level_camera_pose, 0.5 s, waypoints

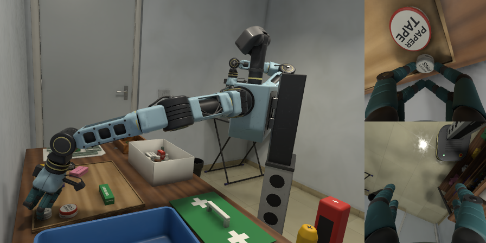R 319 111 1480, 0 100 0, -47 0 -88, 112, tips 19 -66 131, 19 66 131, -19 66 131, -19 -66 131. L -380 403 599, -37 93 -2, 6 0 -100, 29, tips 18 22 130, 19 -23 131, -19 -6 125, -19 6 125. Base. Camera 439, 2 19 98, 100 -8 0
R580528620500600500453500412112t500500500i500500500m500500500r500500500 L405601400463593498506500400029t500500500i500500500m500500500r500500500 B500500500

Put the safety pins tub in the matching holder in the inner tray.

L410588397463593498506500400014t500483495i500526490m500506497r500494497
